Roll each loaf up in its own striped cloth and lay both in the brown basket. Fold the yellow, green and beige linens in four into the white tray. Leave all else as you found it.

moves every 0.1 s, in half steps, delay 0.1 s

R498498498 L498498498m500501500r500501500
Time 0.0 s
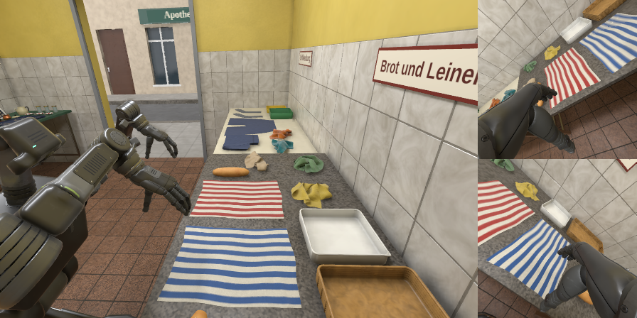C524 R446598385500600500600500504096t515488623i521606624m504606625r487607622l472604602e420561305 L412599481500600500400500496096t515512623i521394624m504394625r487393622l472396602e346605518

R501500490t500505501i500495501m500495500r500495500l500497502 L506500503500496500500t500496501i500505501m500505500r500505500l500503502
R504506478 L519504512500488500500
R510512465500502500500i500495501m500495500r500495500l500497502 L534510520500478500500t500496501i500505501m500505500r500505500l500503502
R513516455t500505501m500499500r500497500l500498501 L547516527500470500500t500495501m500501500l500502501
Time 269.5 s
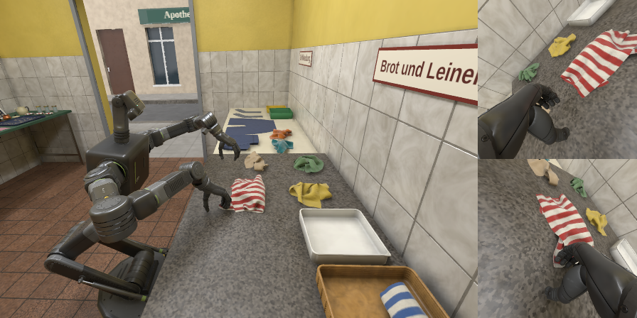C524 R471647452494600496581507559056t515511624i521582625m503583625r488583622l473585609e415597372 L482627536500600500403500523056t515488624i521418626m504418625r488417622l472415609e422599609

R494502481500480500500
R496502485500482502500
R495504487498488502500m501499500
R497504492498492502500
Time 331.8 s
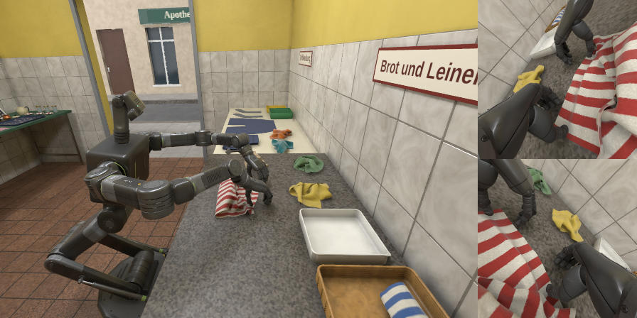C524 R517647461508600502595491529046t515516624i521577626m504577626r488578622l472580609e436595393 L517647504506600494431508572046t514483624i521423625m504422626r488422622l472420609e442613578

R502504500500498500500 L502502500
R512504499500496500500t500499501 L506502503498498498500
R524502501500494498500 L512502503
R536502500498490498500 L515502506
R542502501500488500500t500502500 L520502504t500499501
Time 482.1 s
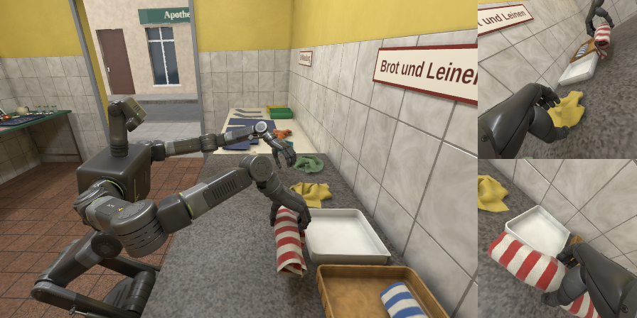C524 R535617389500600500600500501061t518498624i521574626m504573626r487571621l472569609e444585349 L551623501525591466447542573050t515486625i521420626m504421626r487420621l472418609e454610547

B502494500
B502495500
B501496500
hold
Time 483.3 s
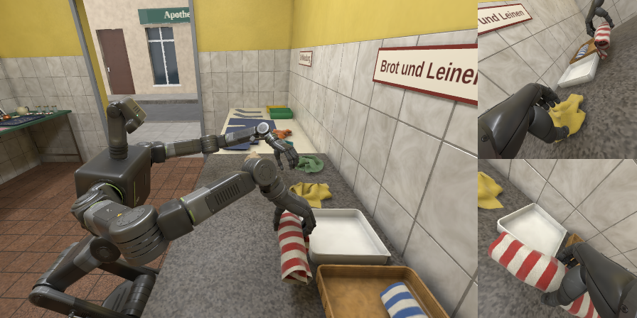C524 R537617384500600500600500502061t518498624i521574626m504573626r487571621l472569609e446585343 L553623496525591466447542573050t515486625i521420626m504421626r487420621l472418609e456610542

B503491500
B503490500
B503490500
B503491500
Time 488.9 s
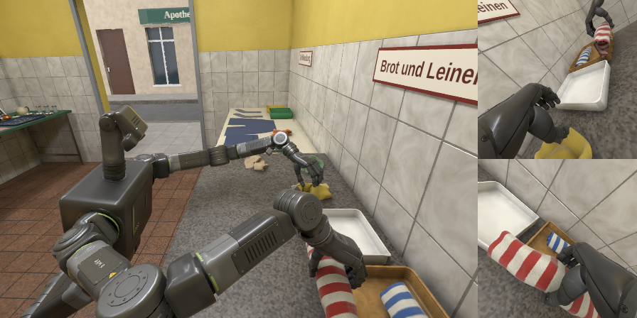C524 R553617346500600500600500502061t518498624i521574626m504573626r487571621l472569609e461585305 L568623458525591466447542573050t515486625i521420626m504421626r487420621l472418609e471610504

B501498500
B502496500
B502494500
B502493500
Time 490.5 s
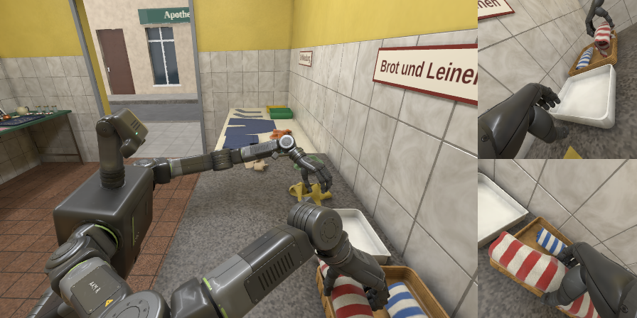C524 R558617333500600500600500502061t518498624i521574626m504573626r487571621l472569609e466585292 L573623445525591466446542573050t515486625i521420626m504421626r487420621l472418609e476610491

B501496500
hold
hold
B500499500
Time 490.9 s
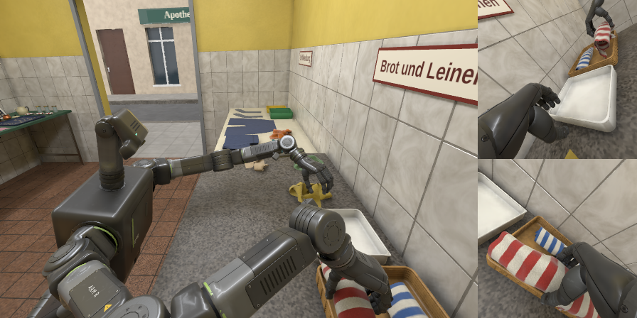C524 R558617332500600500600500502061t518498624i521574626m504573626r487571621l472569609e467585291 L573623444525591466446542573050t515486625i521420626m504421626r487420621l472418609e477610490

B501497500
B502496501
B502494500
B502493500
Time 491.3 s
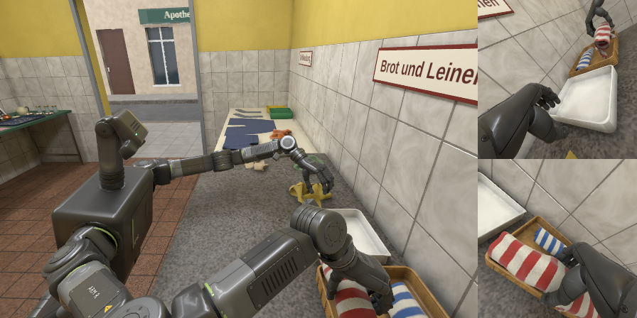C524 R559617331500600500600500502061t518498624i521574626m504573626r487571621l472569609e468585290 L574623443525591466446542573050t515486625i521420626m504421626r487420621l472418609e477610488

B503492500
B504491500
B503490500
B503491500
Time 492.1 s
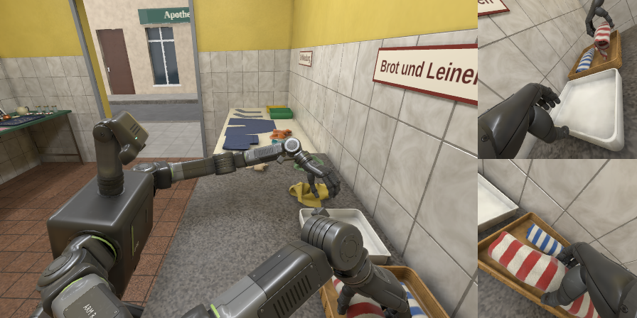C524 R562617323500600500600500502061t518498624i521574626m504573626r487571621l472569609e470585282 L577623435525591466446542573050t515486625i521420626m504421626r487420621l472418609e480610481

B502495500
B501496500
hold
hold
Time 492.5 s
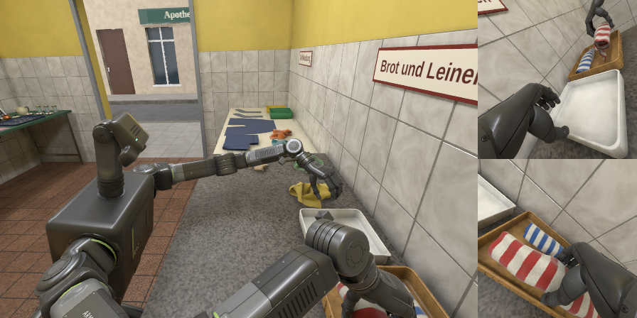C524 R562617321500600500600500502061t518498624i521574626m504573626r487571621l472569609e471585280 L578623433525591466446542573050t515486625i521420626m504421626r487420621l472418609e481610479

hold
hold
hold
hold
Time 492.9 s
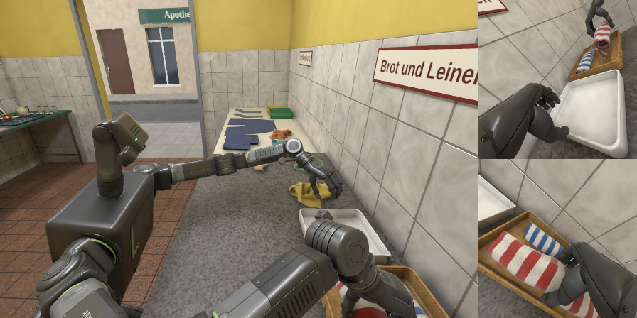C524 R562617321500600500600500502061t518498624i521574626m504573626r487571621l472569609e471585281 L578623434525591466446542573050t515486625i521420626m504421626r487420621l472418609e481610479

hold
hold
hold
hold
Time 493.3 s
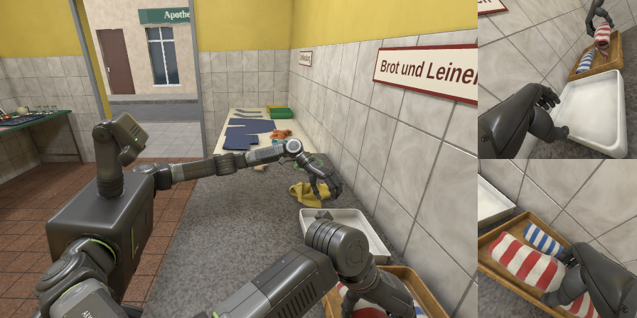C524 R562617321500600500600500502061t518498624i521574626m504573626r487571621l472569609e471585281 L577623433525591466446542573050t515486625i521420626m504421626r487420621l472418609e481610479

hold
hold
hold
hold
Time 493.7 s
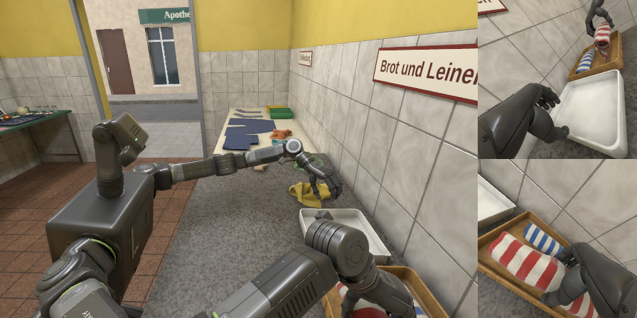C524 R562617321500600500600500502061t518498624i521574626m504573626r487571621l472569609e471585281 L577623433525591466446542573050t515486625i521420626m504421626r487420621l472418609e481610479

hold
hold
hold
hold
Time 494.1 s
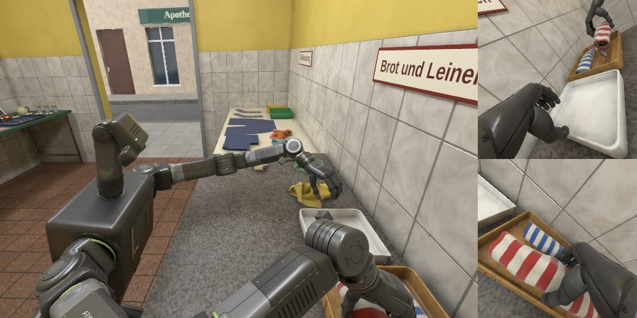C524 R562617321500600500600500502061t518498624i521574626m504573626r487571621l472569609e471585281 L577623433525591466446542573050t515486625i521420626m504421626r487420621l472418609e481610479

hold
hold
hold
hold
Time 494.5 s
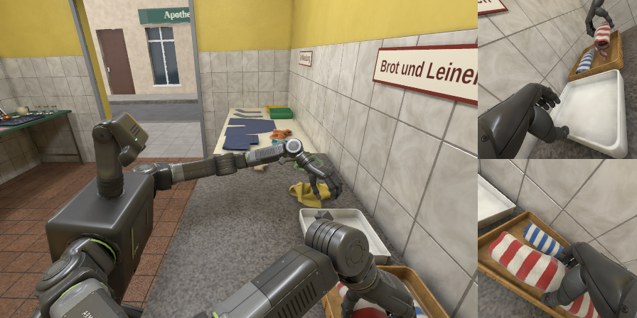C524 R562617321500600500600500502061t518498624i521574626m504573626r487571621l472569609e471585281 L577623433525591466446542573050t515486625i521420626m504421626r487420621l472418609e481610479

hold
hold
hold
hold
hold
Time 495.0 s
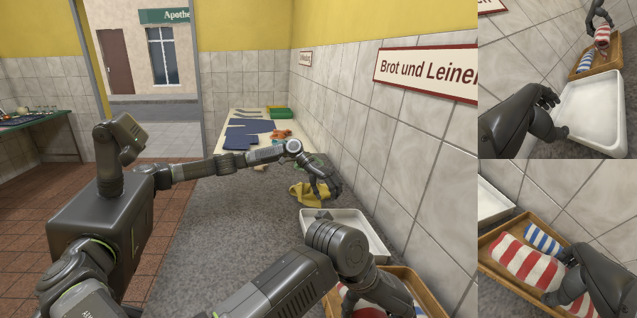C524 R562617321500600500600500502061t518498624i521574626m504573626r487571621l472569609e471585281 L577623433525591466446542573050t515486625i521420626m504421626r487420621l472418609e481610479

hold
R492504501
R486514500
R482526500500502500500
R484532500
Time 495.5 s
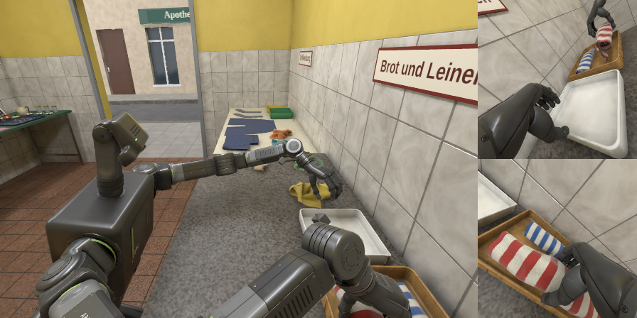C524 R560620321500600500600500501061t518498624i521574626m504573626r487571621l472569609e470586278 L577623433525591466446542573050t515486625i521420626m504421626r487420621l472418609e481610479

R494538499
R508538501
R518534502
R524530503
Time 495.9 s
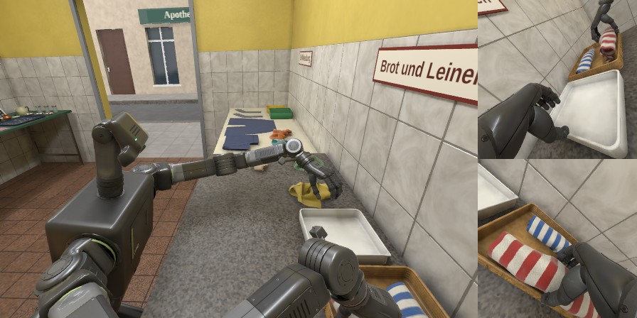C524 R562629321500600500600500501061t518498624i521574626m504573626r487571621l472569609e471589278 L577623433525591466446542573050t515486625i521420626m504421626r487420621l472418609e481610479

R526528501
R524530501
R522528502
R518526502
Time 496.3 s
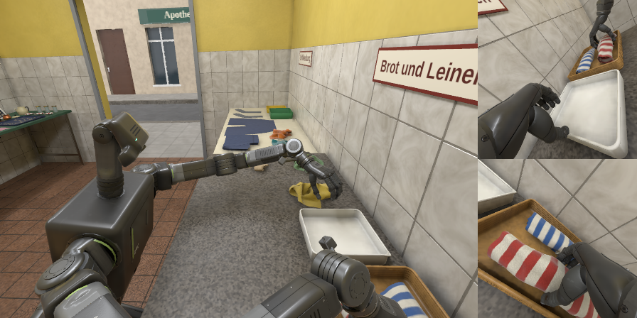C524 R567636322500600500600500501061t518498624i521574626m504573626r487571621l472569609e474592281 L578623433525591466446542573050t515486625i521420626m504421626r487420621l472418609e481610479

R514518502
R508512501r500499500
R504504500
hold
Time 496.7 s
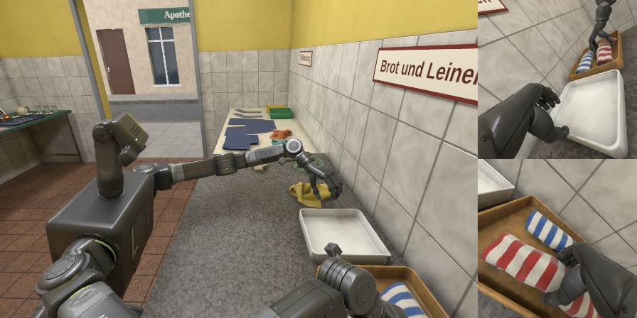C524 R570640322500600500600500501061t518498624i521575626m504573626r487572622l472569609e476594283 L578623433525591466446542573050t515486625i521420626m504421626r487420621l472418609e481610479

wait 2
R498498502
R500502502
R500506502
R500508500500502500500
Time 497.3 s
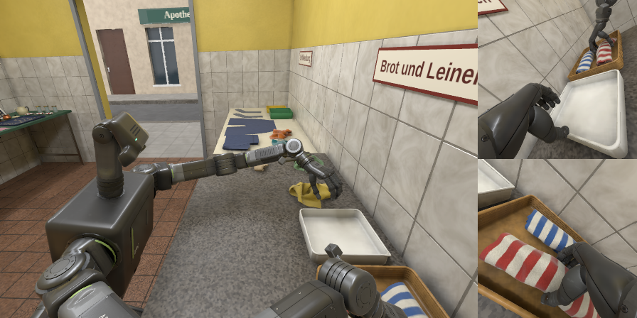C524 R570640322500600500600500501061t518498624i521575626m504573626r487572622l472569609e476595283 L577623433525591466446542573050t515486625i521420626m504421626r487420621l472418609e481610479

R502508500
R502508500
R502508502
R500508502
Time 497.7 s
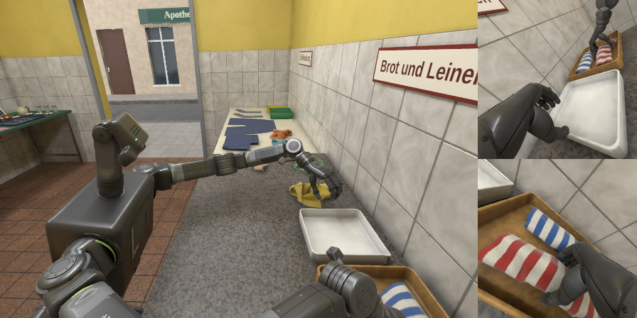C524 R571643322500600500600500500061t518498624i521575626m504573626r487572622l472569609e477596284 L577623433525591466446542573050t515486625i521420626m504421626r487420621l472418609e481610479

R496494500
hold
hold
hold
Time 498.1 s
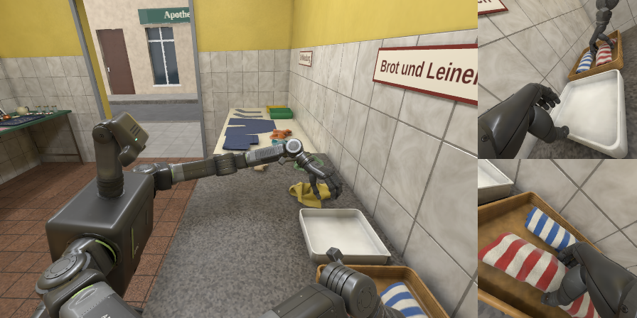C524 R571643322500600500600500500061t518498624i521575626m504573626r487572622l472569609e476596284 L577623433525591466446542573050t515486625i521420626m504421626r487420621l472418609e481610479

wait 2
R498496502t498516501i500491499m500494498l500501500
Rt498512501i500499500m500502499r500506500l500508501
Rt498507500i500511500m500513499r500514500l500516501
Rt498504500i500516499m500517499r500515500l499522498
Rt499501500i500514499m500515499r500514500l500516497
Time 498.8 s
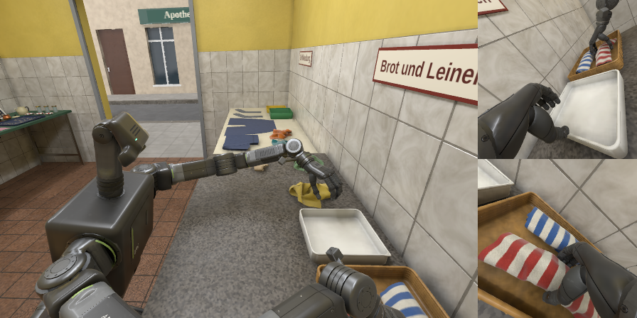C524 R571643322500600500600500500066t516503624i521585626m504585625r487584622l472585610e476595284 L577623433525591466446542573050t515486625i521420626m504421626r487420621l472418609e481610479

Rm500507500
Ri500502500
hold
Rm500499500
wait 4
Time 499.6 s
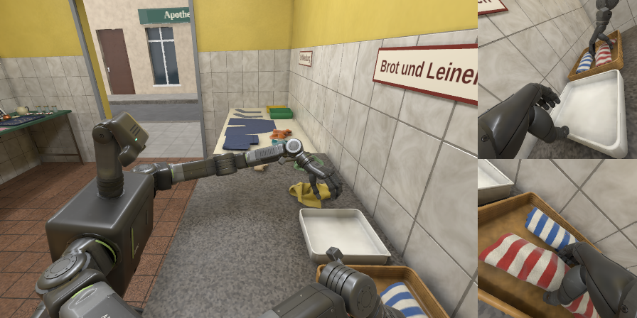C524 R571643322500600500600500500074t515502624i521592625m504591625r487592622l472593608e476595284 L577623433525591466446542573050t515486625i521420626m504421626r487420621l472418609e481610479

R496488500
R494476499
R494460501
R494454501500498500500
R494452501
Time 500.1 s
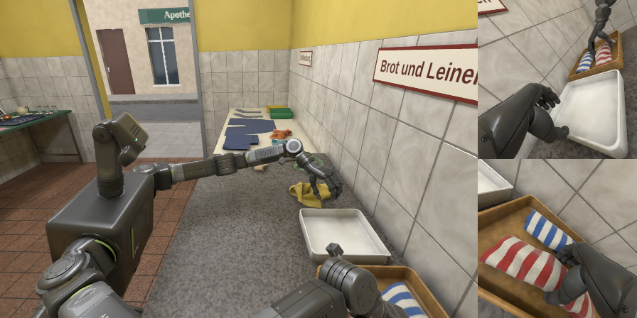C524 R570637322500600500600500500074t515502624i521592625m504591625r487592622l472593608e476593284 L577623433525591466446542573050t515486625i521420626m504421626r487420621l472418609e481610479

R492454499
R494462501
R496472502
R498484502
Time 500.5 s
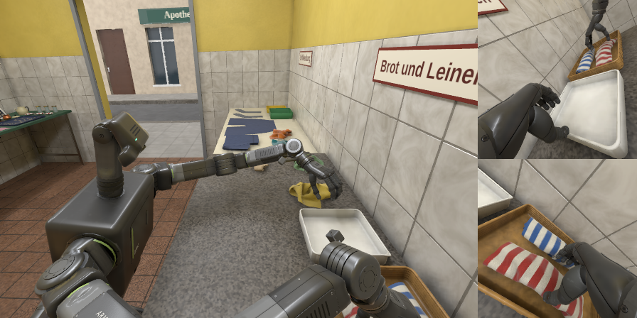C524 R569629322500600500600500501074t515502624i521592625m504591625r487592622l472593608e475590284 L577623433525591466446542573050t515486625i521420626m504421626r487420621l472418609e481610479

hold
hold
hold
hold
R487484513500500498500
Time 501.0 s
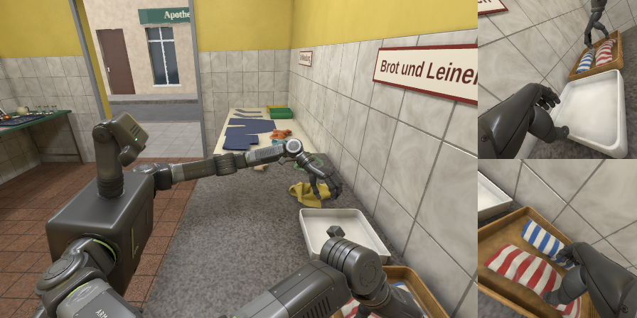C524 R569628322500600500600500501074t515502624i521592625m504591625r487592622l472593608e476590284 L577623433525591466446542573050t515486625i521420626m504421626r487420621l472418609e481610479

R475470529500498496500
R461458548501496494500
R449458559501496494500
R442464566501494494500
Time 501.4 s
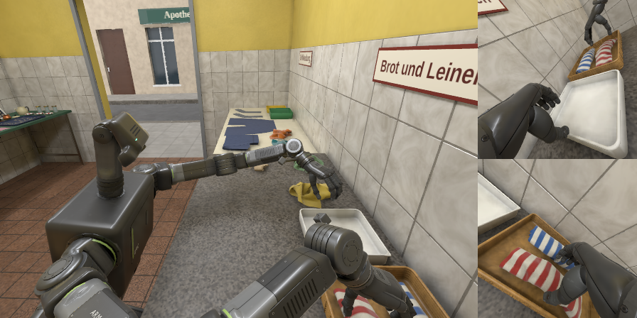C524 R562620331504600500600496503074t515502624i521592625m504591625r487592622l472593608e473586282 L577623433525591466446542573050t515486625i521420626m504421626r487420621l472418609e481610479

R438474570500494496500
R436482569500494496500
R434484569500492496500e494478503
R432488567500492498500e497480506
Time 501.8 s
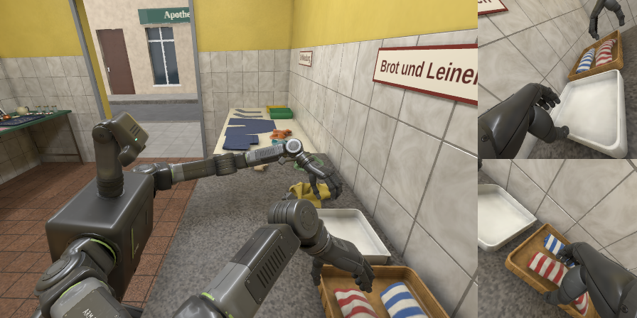C524 R549616345508600501599492508074t515502624i521592625m504591625r487592622l472593608e471583282 L578623434525591466446542573050t515486625i521420626m504421626r487420621l472418609e481610479

R433490565500492498500
R446494552500494498500
R462496534500496498500
R480498518
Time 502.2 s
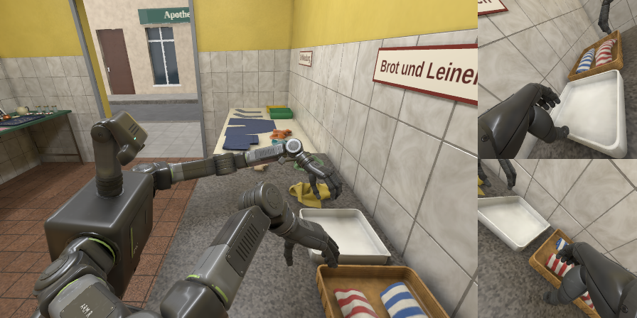C524 R538615356510600501599490512074t515502624i521592625m504591625r487592622l472593608e471580283 L577623434525591466446542573050t515486625i521420626m504421626r487420621l472418609e481609479

hold
hold
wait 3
R498500498
hold
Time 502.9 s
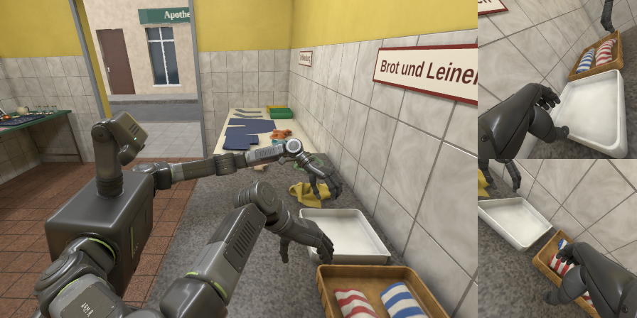C524 R537615357509600501599491512074t515502624i521592625m504591625r487592622l472593608e471580283 L577623434525591466446542573050t515486625i521420626m504421626r487420621l472418609e481609479

hold
hold
B500502500
B501509500
B501518500
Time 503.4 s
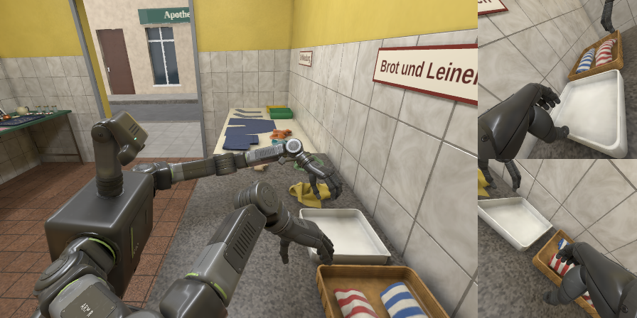C524 R537616357509600501599491512074t515502624i521592625m504591625r487592622l472593608e471580284 L577623434525591466446542573050t515486625i521420626m504421626r487420621l472418609e481609480

B502528500
B503537500
B504545500
B504551500
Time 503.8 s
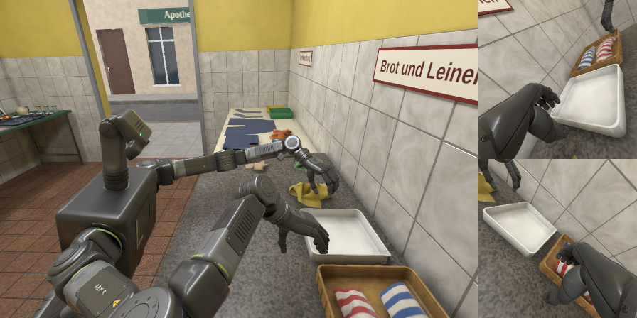C524 R538616370509600501599491512074t515502624i521592625m504591625r487592622l472593608e472580300 L578623447525591466446542573050t515486625i521420626m504421626r487420621l472418609e481609496

B504557500
B504562500
B505564500
B505566500
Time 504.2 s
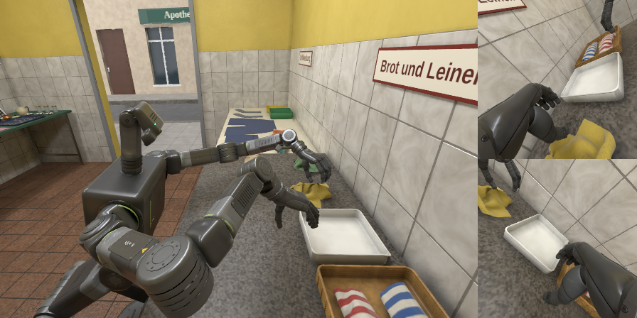C524 R539616396509600501599491512074t515502624i521592625m504591625r487592622l472593608e473580326 L579623473525591466447542573050t515486625i521420626m504421626r487420621l472418609e483609522

B505567500
B505565499
B505562499
B505558500
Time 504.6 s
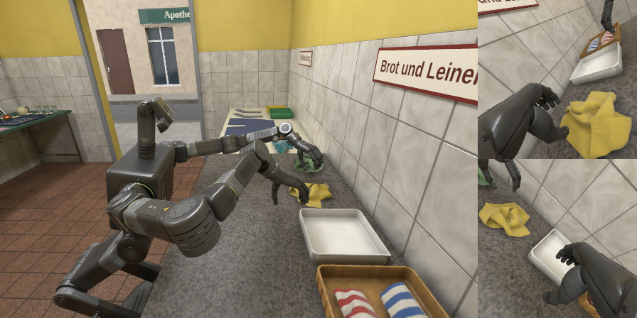C524 R540616425509600501599491512074t515502624i521592625m504591625r487592622l472593608e474580355 L580623502525591465447543573050t515486625i521420626m504421626r487420621l472418609e484609551

B504553500
B503548500
B503539500
B503531500
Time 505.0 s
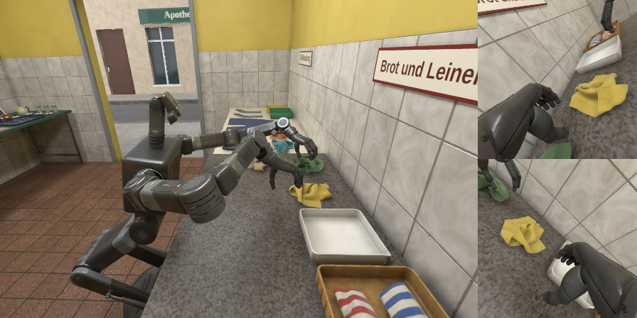C524 R541616448509600501599491512074t515502624i521592625m504591625r487592622l472593608e475580376 L581624525525590465447543573050t515486625i521420626m504421626r487420621l472418609e485609572

B502522500
B501512500
hold
hold
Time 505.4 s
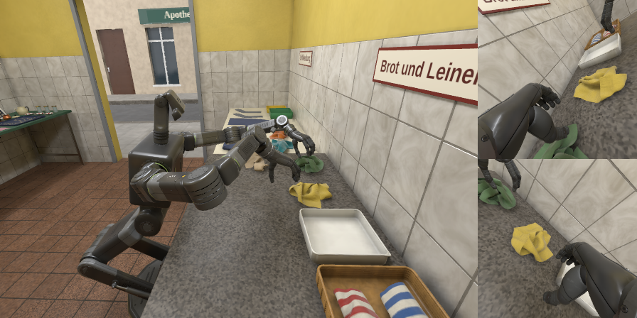C524 R541616456509600501599491512074t515502624i521592625m504591625r487592622l472593608e475580382 L582624533525590465447543573050t515486625i521420626m504421626r487420621l472418609e485609578

hold
hold
hold
hold
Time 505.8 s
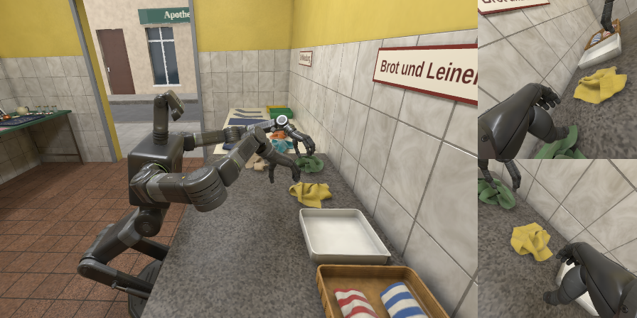C524 R541616455509600501599491512074t515502624i521592625m504591625r487592622l472593608e475580382 L582623532525591466447542573050t515486625i521420626m504421626r487420621l472418609e485609578

hold
hold
R506498499500508500500t500502500i500498500m500498500r500499500l500495502
R516498500500516500500t500508500i500492500m500493500r500493500l500491502
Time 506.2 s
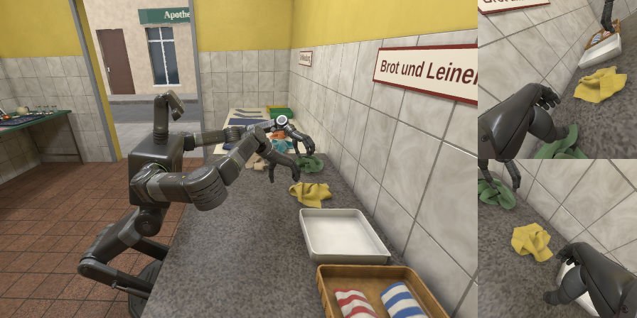C524 R541616456509600501599491512074t515502624i521592625m504591625r487592622l472593608e476580383 L582623533525591466447542573050t515486625i521420626m504421626r487420621l472418609e485609578

R528500503500522502500t500513500i500488500m500488500r500489500
R534502504500528502500t500503500i500499500m500499500r500494500l500497500
R536504502500530502500t500507500i500497500m500499500r500494500l500497499
R536504502502532502500t500502500i500496500m500496500
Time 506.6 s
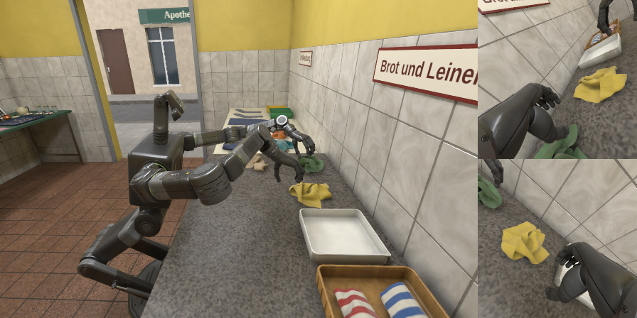C524 R548616456508600500599492494058t515511624i521584625m504584625r487583622l472585610e480578390 L582623533525591466447542573050t515486625i521420626m504421626r487420621l472418609e485609578

R536506500502532500500t500504500i500495500m500495500l500497500
R536508500500530500500i500496500m500495500
R536510502500530502500t500505500m500500499
R534512502500532502500t500501500m500499500
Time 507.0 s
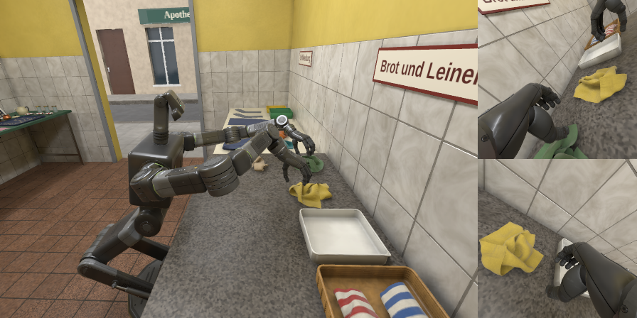C524 R556618456506600499596494471049t515515624i521579625m504579625r487580622l472581609e485578399 L582623533525591466447542573050t515486625i521420626m504421626r487420621l472418609e485609578

R534514502500532502500
R534514502500532502500
R534516502500530500500
R534518500500530500500
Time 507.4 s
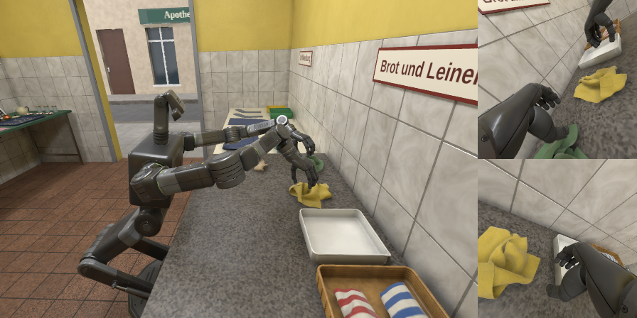C524 R564622457504600498586496449047t515516624i521578625m504579625r487580622l472581609e490580410 L582623533525591466447542573050t515486625i521420626m504421626r487420621l472418609e485609578

R534522498502532502500
R534526500502532502500
R534538502502530500500
R532546502502530500500
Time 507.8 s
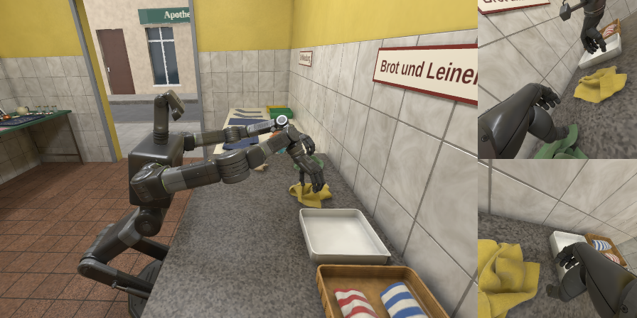C524 R572627457501600498572498431048t515516624i521578625m504579625r487580622l472581609e494584423 L582623533525591466447542573050t515486625i521420626m504421626r487420621l472418609e485609578

R530548499502528500500
R526546501502526500500
R520536500502520500500
R510526499500514500500
